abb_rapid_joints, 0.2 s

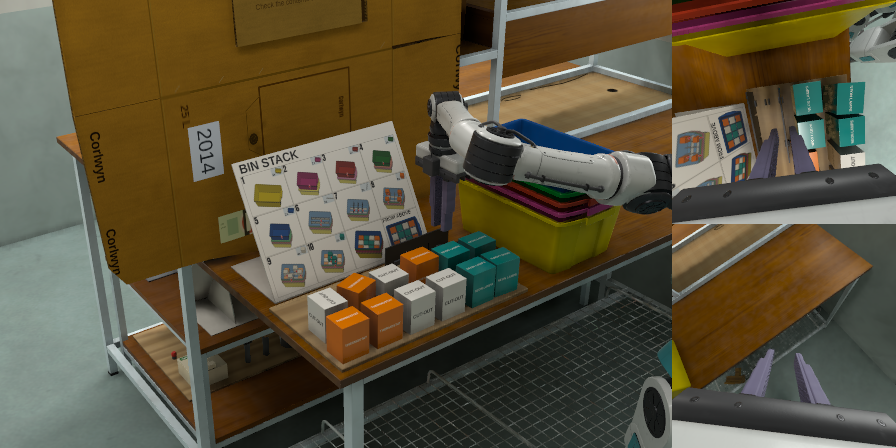R joints 145 73 -106 115 106 -94 57, 425 -327 1209, 45 9 -89, -20 -96 -20, 38. L joints 37 111 -40 103 -74 86 -60, 301 558 1022, -1 0 -100, -86 -51 1, 20. Torso joints 386. Base. Camera -1343 894 1869, 89 -6 -45, -8 -100 -2
T_ROB_R: MoveAbsJ [144.9,73.1,-105.6,114.7,106.1,-93.7,57.2], vmax, fine, tool0;
T_ROB_R: g_MoveTo 37.8;
T_ROB_L: MoveAbsJ [37.4,110.5,-39.9,102.9,-74.2,86.2,-59.8], vmax, fine, tool0;
T_ROB_L: g_MoveTo 20.4;
Set_torso [386.2];
Set_base [0.0,0.0,0.0];

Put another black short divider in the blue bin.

T_ROB_L: MoveAbsJ [37.6,111.0,-42.4,102.7,-74.6,84.0,-60.8], vmax, fine, tool0;
